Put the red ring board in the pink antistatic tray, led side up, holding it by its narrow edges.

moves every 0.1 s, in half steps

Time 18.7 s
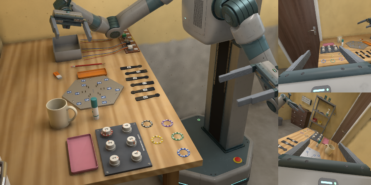C533 R425643584532523408412470462128e456677690 L566652488404519479478495597128e642707552

R501498502 L501498502
L495500503
R501498502 L481502502498502496500
L458506505498506492500
L433512508499510485500
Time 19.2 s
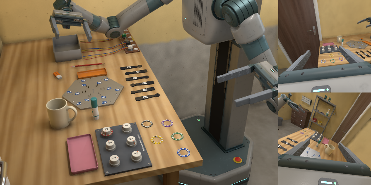C533 R425643584532523408412470462128e456677690 L564652489404520480479496598128e642707551

L407518509499514479500
L386520512500518471500
L374522514498522468500
L369524514498524463500
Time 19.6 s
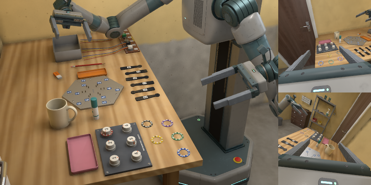C533 R425643584532523408412470462128e456677690 L547655490406532488487498599128e640703536

L367524514497524461500
L369526514498526459500
L369526514498526459500
L369528514498526459500
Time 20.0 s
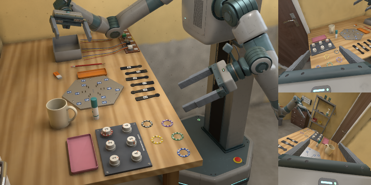C533 R425643583532523408412470462128e456677691 L526660492414551501501500600128e634691511

L369528514497524461500e414390348
L371530513497522466484
L373532512498516472500
L373534512497512479470
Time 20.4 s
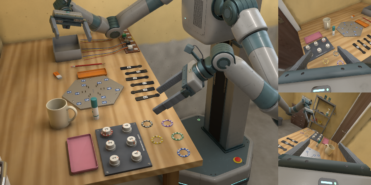C533 R425643583532523408412470462128e456677691 L505665494426567510514500599112e620674489

L373536512498508487500
L370540511499504494484e373506481
L371546513499502498500e373530503
L371552513498500501484e374542518
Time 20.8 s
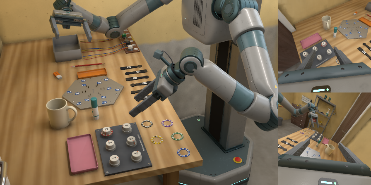C533 R425643583532523408412470462128e456677691 L486671495431572512517499599080e601672483

L378558514
L389562513
L409566513
L429564509
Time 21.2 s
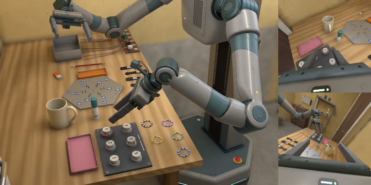C533 R425643584532523408412470462128e456677691 L468681497431572512517500599064e586678487

L452556507
L471544505
L487530504
L493516503
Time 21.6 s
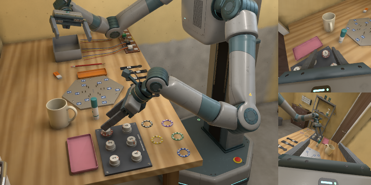C533 R425643584532523408412470462128e456677691 L462689498431571512517500599064e583682490

hold
hold
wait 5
L504496503
L504494503
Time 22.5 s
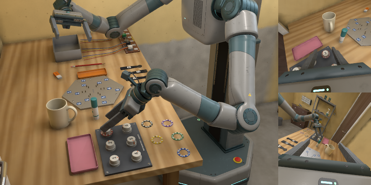C533 R425643584532523408412470462128e456677691 L461690498431571512517500599064e583683491

hold
hold
hold
L501500502
L499510503502500499500
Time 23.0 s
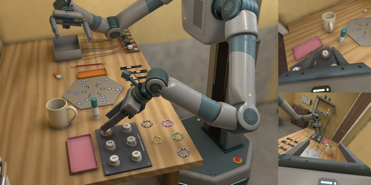C533 R425643584532523408412470462128e456677691 L461690498431571512517500599064e583682491

L497522504
L495532503
L495536503
L495534503
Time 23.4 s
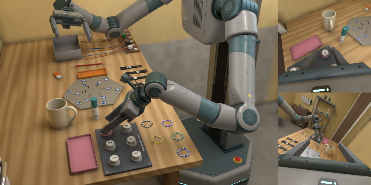C533 R425643584532523408412470462128e456677691 L460694498431572512517499599064e583684492

L497528504
L499522503
L501514502
L501508502
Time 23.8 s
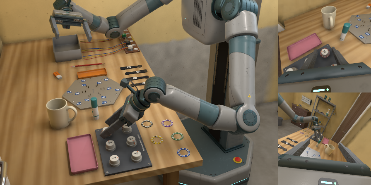C533 R425643584532523408412470462128e456677691 L460699498431572512517499599064e584685493

hold
hold
L501498502500500500490
L501498502
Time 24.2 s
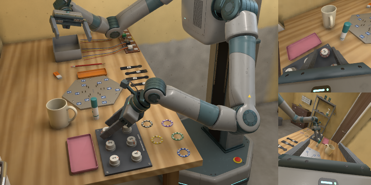C533 R425643584532523408412470462128e456677691 L460699498431572512517499599054e584686494

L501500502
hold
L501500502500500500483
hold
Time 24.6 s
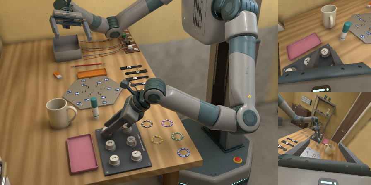C533 R425643584532523408412470462128e456677691 L460699498431572512517499599044e584686494

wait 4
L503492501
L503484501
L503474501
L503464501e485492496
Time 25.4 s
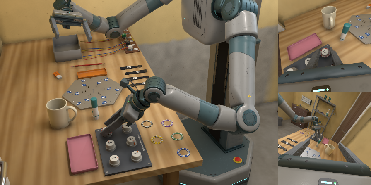C533 R425643584532523408412470462128e456677691 L460698498431572512517499599044e583685493

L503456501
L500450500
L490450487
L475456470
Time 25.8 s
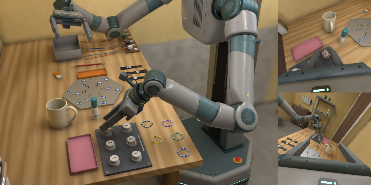C533 R426643584532523408412470462128e456677691 L459690497431572512517499599045e581683492

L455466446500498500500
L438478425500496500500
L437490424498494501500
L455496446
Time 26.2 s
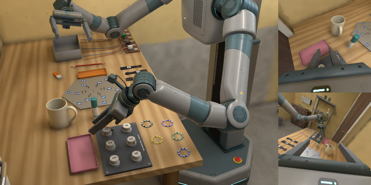C533 R425643583532523408412470462128e456677691 L450688487431572511515499599037e572678490

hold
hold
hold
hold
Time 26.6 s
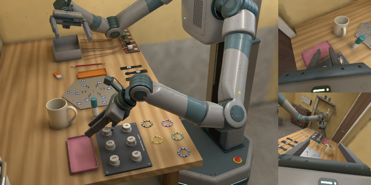C533 R425643584532523408412470462128e456677691 L448688485431572510514500599037e570677489

L503496505497504499507
L506494508494510496513
L510488513488518494500
L513486518483526493506
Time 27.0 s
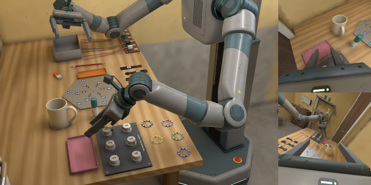C533 R425643584532523408412470462128e456677691 L449687486433573511520503598056e570676489

L515484522480532490500
L517488525474538488506
L517488525473540486500
L519490526473542486500
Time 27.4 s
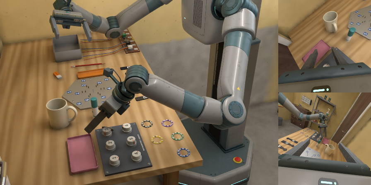C533 R425643584532523408412470462128e456677691 L451685489440579514539514591062e568671486

L518490525473542486500
L518492525473542486500
L517494523472542487500
L517494523471542485500
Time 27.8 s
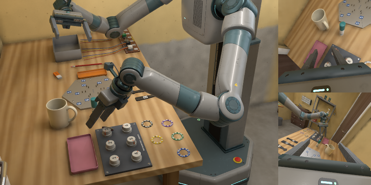C533 R425643584532523408412470462128e456677691 L454684493449585514560523577062e565666483

L519494522471542485500
L519496522473542484500
L519498522473542486500
L519498522473542486500e470480501
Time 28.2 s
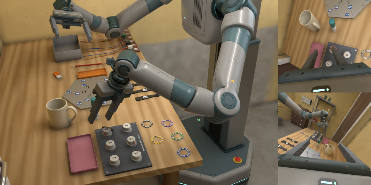C533 R425643584532523408412470462128e456677691 L457684496459590511577528557062e561661482

L519498522473542486500
L518498520473542486500
L519500522472542487500
L519502522472542487500
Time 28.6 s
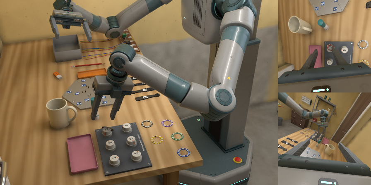C533 R425643584532523408412470462128e456676691 L459684499467594506590529534062e557658482

L521502521472542487500e480466492
L521504521473542486500e481460489
L523508520473542484500e482464491
L521510521473540484500e483466493
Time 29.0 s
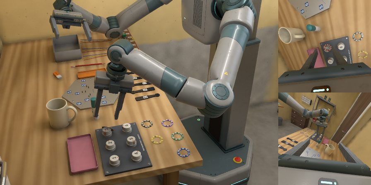C533 R425643584532523408412470462128e456677691 L462686502475597498596525508062e555653480

L519514517473538486500e485464492
L516518515477536489500e487472495
L511520510482528491500e490484498
L507520506488520493500
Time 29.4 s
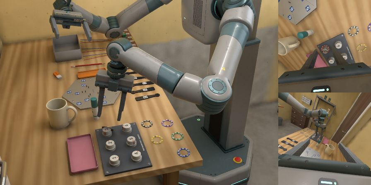C533 R425643584532523408412470462128e456677691 L465689504480597490597519488062e553648479

hold
hold
hold
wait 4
L498510501500500500496
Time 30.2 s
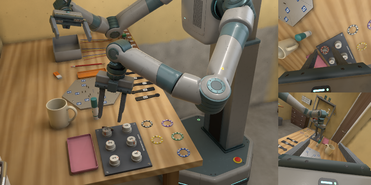C533 R425643584532523408412470462128e456677691 L465690504481597488597517484062e552648479

L497522499
L495534498
L494538496
L494536496
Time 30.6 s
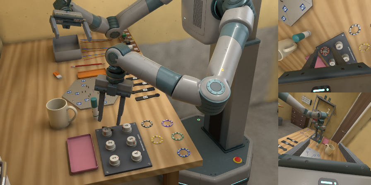C533 R425643584532523408412470462128e456677691 L464694504481598488597517484058e553650480

L496530495
L496522497
L497516499
hold
